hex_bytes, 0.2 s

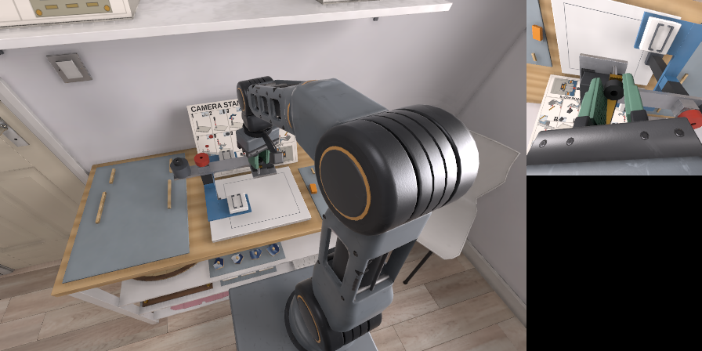R -13 441 430, 0 100 -1, -81 0 -59, 24. Base. Head -15 50. Camera 737, 0 77 64, 100 0 0

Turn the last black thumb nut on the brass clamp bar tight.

8008008008008008009BB800800800800800
